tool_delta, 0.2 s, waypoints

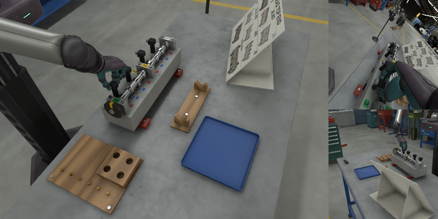R -203 549 590, -1 100 1, 48 0 88, 22, tips 15 26 124, 24 63 126, 6 63 125, -11 43 56, -22 42 51. Base. Camera 1568, -4 76 65, 100 5 0

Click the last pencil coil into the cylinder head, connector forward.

R500499500500500500506t500496500i500504500m500504500r500500500l500500500 B500500500
